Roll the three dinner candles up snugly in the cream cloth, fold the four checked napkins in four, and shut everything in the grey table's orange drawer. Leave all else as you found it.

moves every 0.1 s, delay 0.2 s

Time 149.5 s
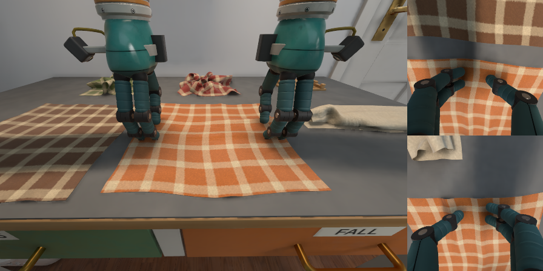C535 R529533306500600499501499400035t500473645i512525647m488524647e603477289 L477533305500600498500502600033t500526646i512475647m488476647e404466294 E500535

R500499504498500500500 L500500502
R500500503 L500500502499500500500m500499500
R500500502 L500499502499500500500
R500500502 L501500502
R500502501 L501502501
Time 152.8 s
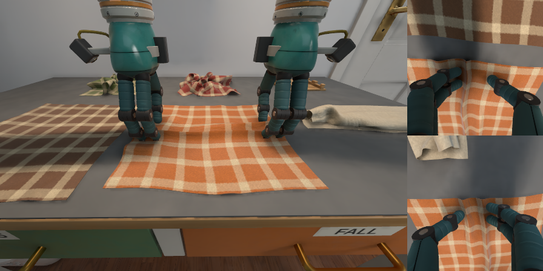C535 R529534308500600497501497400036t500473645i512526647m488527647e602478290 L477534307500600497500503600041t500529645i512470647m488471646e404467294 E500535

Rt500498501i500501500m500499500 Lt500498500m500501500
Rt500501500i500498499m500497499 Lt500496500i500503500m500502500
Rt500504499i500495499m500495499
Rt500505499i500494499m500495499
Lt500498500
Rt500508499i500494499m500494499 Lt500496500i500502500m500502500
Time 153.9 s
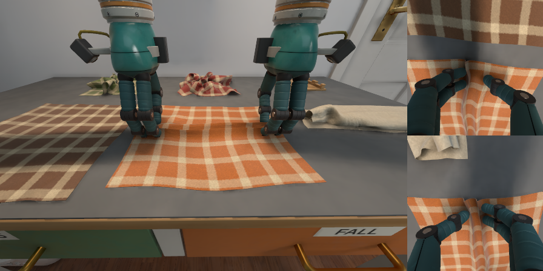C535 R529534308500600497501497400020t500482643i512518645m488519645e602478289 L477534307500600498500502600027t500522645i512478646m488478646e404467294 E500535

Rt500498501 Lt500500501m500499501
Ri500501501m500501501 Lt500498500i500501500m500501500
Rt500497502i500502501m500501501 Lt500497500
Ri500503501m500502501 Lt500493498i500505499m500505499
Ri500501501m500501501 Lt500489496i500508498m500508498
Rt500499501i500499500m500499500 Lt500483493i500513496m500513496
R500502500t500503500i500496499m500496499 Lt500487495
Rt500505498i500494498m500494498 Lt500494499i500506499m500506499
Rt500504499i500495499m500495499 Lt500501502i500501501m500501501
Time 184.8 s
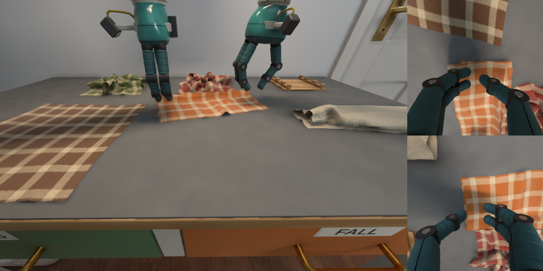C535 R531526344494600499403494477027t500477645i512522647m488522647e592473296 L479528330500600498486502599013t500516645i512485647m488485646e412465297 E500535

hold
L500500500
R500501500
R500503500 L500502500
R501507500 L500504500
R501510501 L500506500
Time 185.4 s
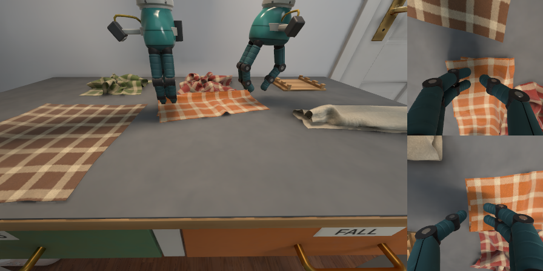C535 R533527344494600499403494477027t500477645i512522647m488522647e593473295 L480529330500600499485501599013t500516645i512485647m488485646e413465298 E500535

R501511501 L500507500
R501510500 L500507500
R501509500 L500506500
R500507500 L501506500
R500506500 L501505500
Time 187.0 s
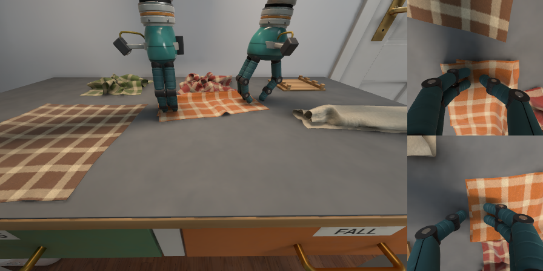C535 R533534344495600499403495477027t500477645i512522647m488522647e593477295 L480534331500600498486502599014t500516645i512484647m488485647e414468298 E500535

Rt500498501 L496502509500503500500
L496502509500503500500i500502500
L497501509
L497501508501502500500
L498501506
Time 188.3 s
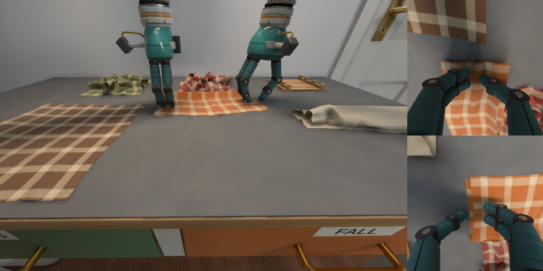C535 R533534344495600499403495477028t500477646i512522647m488522647e593477295 L478534337500600498494502600014t500516645i512485647m488485647e415468299 E500535

R496503499t500513495i500492497m500491497
R497502499t500514495i500490497m500490497
R498501500t500510497i500492498m500492498
R498500500
R498500500t500504499i500495499m500496499
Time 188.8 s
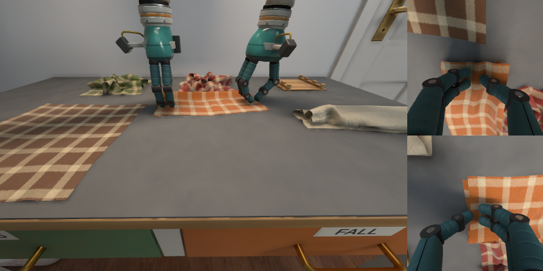C535 R532535344495600499403495477004t500490641i512512644m488511644e593477295 L478534337500600498494502600013t500516645i512485647m488485647e415468299 E500535

R498500500t500511495i500490497m500490496
R498500500t500513494i500489496m500488495
R498501500i500490496m500489496
R498501500t500511494i500490496m500490496
R498501499t500511494i500490496m500490496
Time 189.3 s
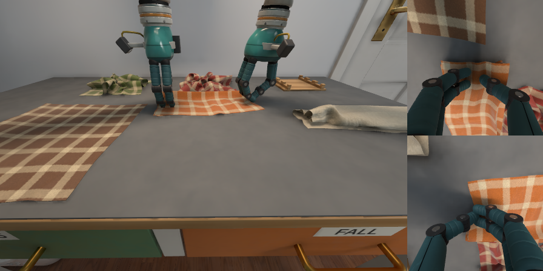C535 R531535344494600499403494477000t500498639i512504642m488504642e592477295 L478534337500600498494502600013t500516645i512485647m488485647e415468299 E500535

Rt500511494i500489495
R499500500m500492497
R499500500t500511494i500488495
R499500500t500512494m500491496e500496501
hold
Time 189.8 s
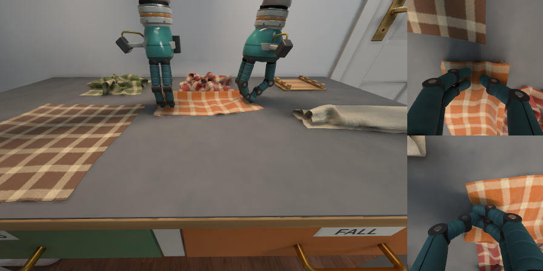C535 R531535343494600499403494477000t500500639i512504643m488500642e592477295 L478534337500600498494502600013t500516645i512485647m488485647e415468299 E500535

Ri500488494m500491495
R500501500t500513493i500487494m500490495
hold
Rt500513492i500486494
Rm500489495
Rt500509494i500490495m500493496
R500500500t500497500i500501499m500504500 Li500500499
R500499500t500486504i500511502m500513503
R500498500t500483505i500513503m500515504 L500501500
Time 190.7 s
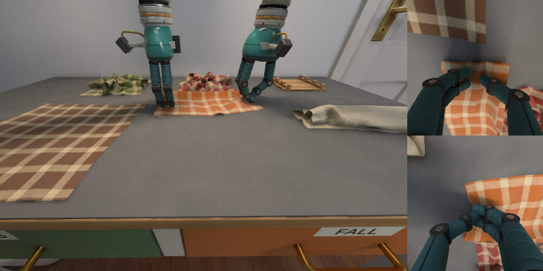C535 R530535343494600499403494477000t500500641i512503644m488500643e592476296 L478534337500600498494502600013t500516645i512485647m488485647e415468299 E500535

R500497500 L500501500i500500501
R500497500t500495502i500504501m500505502
R500497501t500491500i500508500m500509500
R499497501t500484500i500516500m500516500
R498497500m500515500 Li500499500
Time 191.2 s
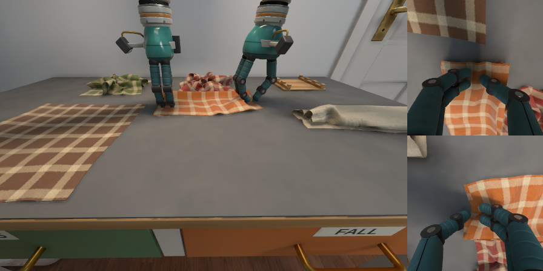C535 R530533343494600499403494477014t500484646i512515647m488515647e592476296 L478534337500600498494502600013t500516645i512486646m488485646e415468299 E500535

R498497499
R497496499500500499500
R497496500
R497497500 Li500499501
R497497499500500499500
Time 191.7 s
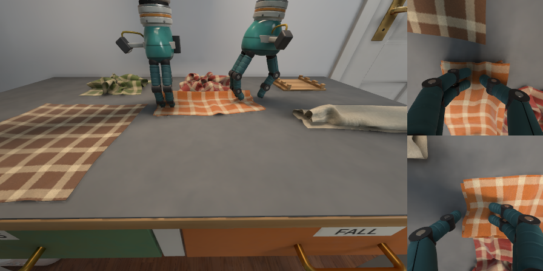C535 R529531343495600499403495477045t500468646i512531647m488530647e591475296 L478534337500600498494502600013t500516645i512485646m488485646e415468299 E500535

R497497499
R498498500
R499499500
hold
hold
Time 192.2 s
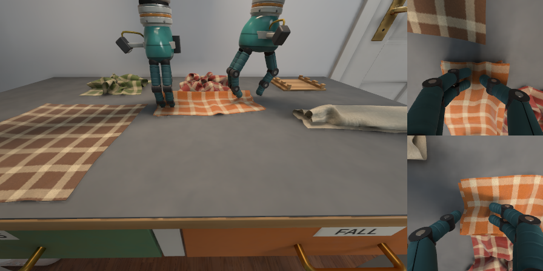C535 R528530343496600499403496477046t500468646i512531647m488531647e590474297 L478534337500600498494502600013t500516645i512485646m488485646e415468299 E500535

R499501500t500499500i500501500m500501500
R499502499500501500500t500495500i500505500m500505500 Li500498501
R499503499500502500500
R498503499500502501500
R498503498500502501500
R498503498500502501500
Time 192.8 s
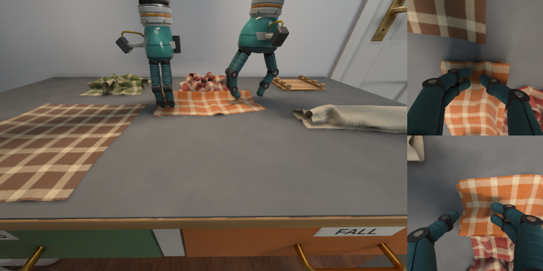C535 R528531343496600499402496478054t500464646i512535647m488534647e590474297 L478534337500600498494502600013t500516645i512485647m488485647e415468299 E500535

R499502499
R499502500500501500500
R500501500500501500500
hold
hold
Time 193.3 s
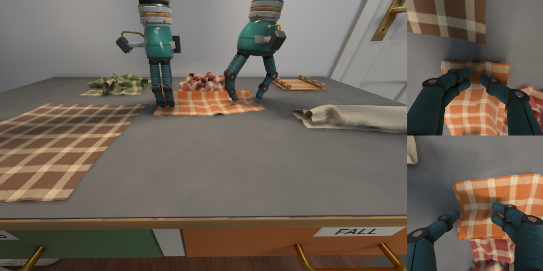C535 R527532342495600499402495481055t500463646i512536647m488535647e590475296 L478534337500600498494502600013t500516645i512485647m488485647e415468299 E500535

hold
R500502500
R500504500
R500505500
R499505500
R499505500 Li500497501
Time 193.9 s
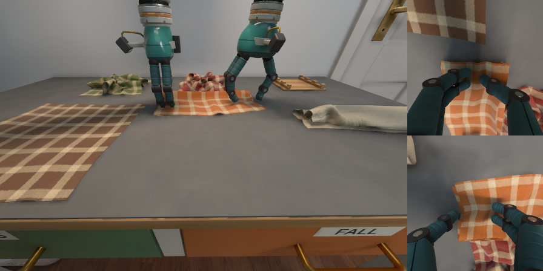C535 R527533342495600499402495481055t500463646i512536647m488535647e590476296 L478534337500600498494502600013t500516645i512485647m488485647e415468299 E500535

R500505500
hold
hold
R499504500t500502500i500498500m500498500
R498503500500500500500t500506499i500495499m500495499
R497503500t500512498i500491498m500490498
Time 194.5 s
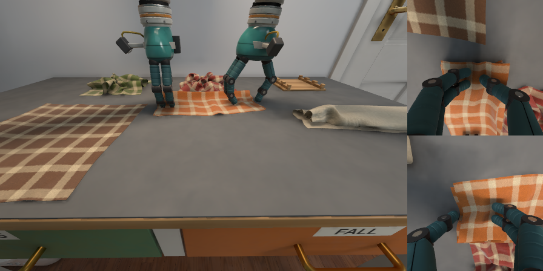C535 R527534342495600500402495481055t500464645i512536647m488535647e590477296 L478534337500600498494502600013t500516645i512485646m488485647e415468299 E500535

R496503500t500517497i500488498m500488498
Rt500521495i500486497m500486497
R497502499t500514497i500490498m500490498
Rt500505500i500494500m500495500
R498500500t500499502i500498501
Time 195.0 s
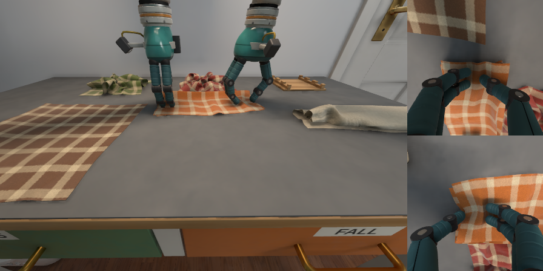C535 R525535342496600500402496481027t500479642i512523645m488523645e589477297 L478534337500600498494502600014t500516645i512485646m488485647e415468299 E500535

R498500500t500496503i500501502m500502502
R497500500t500493503i500504502m500504502
Rt500492503i500506502m500506502
R498501500t500494502i500503501m500503501
R498502500t500494502
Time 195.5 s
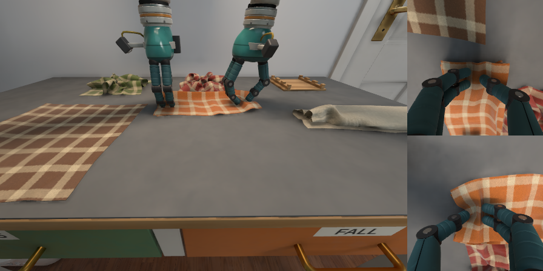C535 R524534341495600500402495481021t500482643i512519645m488520646e588477297 L478534337500600498494502600014t500516645i512485646m488485647e415468299 E500535

hold
Rt500495502
R500503500t500495502
hold
Rt500495502
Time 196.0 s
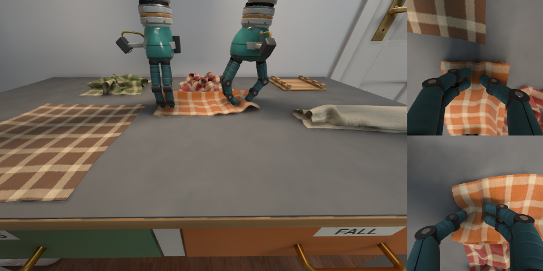C535 R523534341495600500402495481027t500478645i512522646m488522646e587477297 L478534337500600498494502600014t500516645i512485646m488485647e415468299 E500535

Rt500497501
R500503500t500503499i500497499m500497499
R499503500t500508497i500494498m500493498
R498503500t500515495i500489497m500489497
R497502500t500521492i500485495m500485495
R498501500t500519492i500485495m500485495
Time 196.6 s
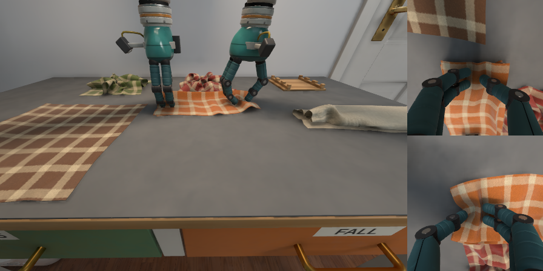C535 R523534341496600500402496481020t500481644i512518645m488518645e587477297 L478534337500600498494502600014t500516645i512485646m488485647e415468299 E500535

R498500500t500513495i500488496m500488496 L500500500
R498500500t500508497i500491498m500491498 L499496499e498494500
R498500500t500510496i500490497m500490497 L498490499
R498500499t500513494i500488496m500488496 L498483499i500499500
R497500499t500515493i500487495m500487495 L496480498i500502499
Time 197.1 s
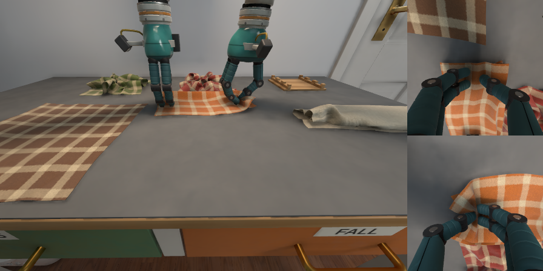C535 R522535341495600500402495481000t500493641i512510644m488510644e586477297 L478533337500600498494502600015t500516645i512483647m488485647e415467299 E500535

R497501500 L490480496
R498501500t500516492i500486494m500486494 L482483495500501500500
R498501499 L473484493501502500500
R498501499 L467484491501502500500
Rm500485493 L463485490500502500500
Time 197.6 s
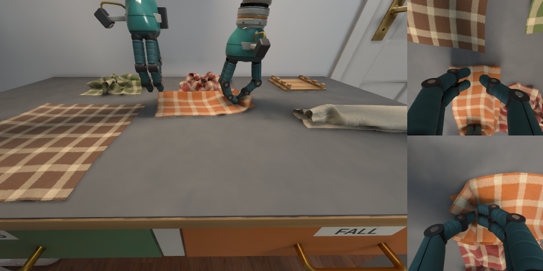C535 R521534341495600500402495481000t500493642i512509645m488510645e586477298 L472523335500600499495501600014t500516645i512484647m488485647e409461297 E500535

Ri500485493 L463487491500503500500
L469489493
L477492494500502500500
L488496497
L496499499
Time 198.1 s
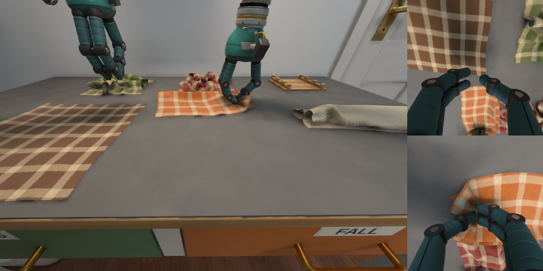C535 R520534341495600500402495481000t500493642i512509645m488509645e586477298 L454515330501600500499500600014t500516645i512485646m488485647e393456287 E500535

L500500500
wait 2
R499498500
R499495499
R498492499
R499490498t500517491
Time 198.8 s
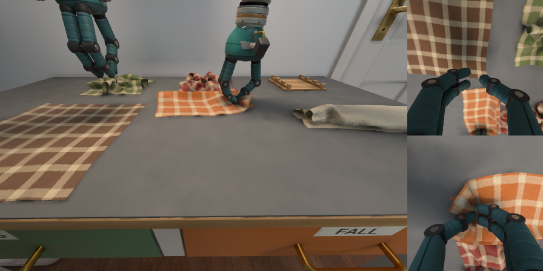C535 R520534340495600499402495481000t500493642i512509645m488509645e585477298 L451515330500600500500500600014t500516645i512485646m488485647e391456285 E500535

R498487497
R497483496500501499500
R496479494500502499500
R495475492500502499500
R494473491500502499500
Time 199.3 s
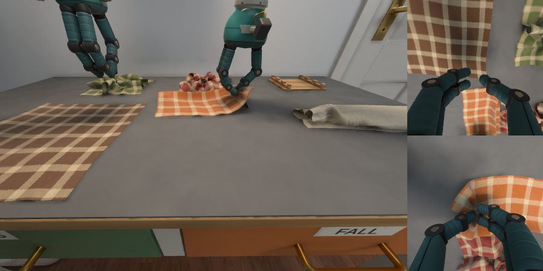C535 R519528339496600500402496482000t500494642i512510645m488509645e585474298 L452515330500600500500500600014t500516645i512485646m488485647e391456285 E500535

R494473491500502498500e496483503
R494475491499503498500
R494476492500503498500
R496481493
R497486495500501499500
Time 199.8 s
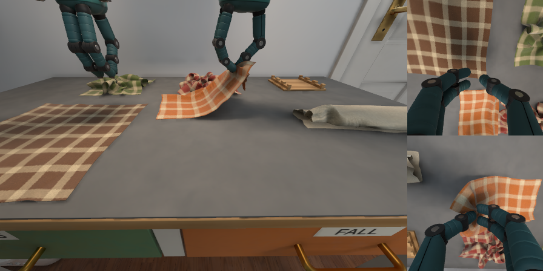C535 R516512334499600500401499487000t500494642i512510645m488509645e583467300 L452515330500600500500500600014t500516645i512485646m488485647e391456285 E500535

R498492498
hold
hold
R500499499
R497490496e500488500
R494479494500501500500e497477501
